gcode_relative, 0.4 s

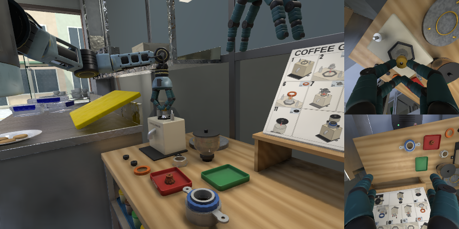R 564 -78 389, 0 0 -100, 0 100 0, 112, tips 19 -66 131, 19 66 131, -19 66 131, -19 -66 131. L 518 418 202, -5 -7 -100, 81 -58 0, 18, tips 18 17 130, 19 -17 131, -19 -6 127, -19 5 127. Base. Camera 256 -387 324, 35 92 -18, 93 -36 -6

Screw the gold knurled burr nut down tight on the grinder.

T2 G91 G1 X-4.9 Y14.0 Z-0.2 A-0.2 B0.0 C-48.0 S2.8
T2 M100 (thumb) -0.1 1.5 1.0
T2 M100 (index) 0.0 -0.9 0.2
T2 M100 (middle) 0.0 -1.2 0.5
T2 M100 (ring) 0.0 1.0 0.6
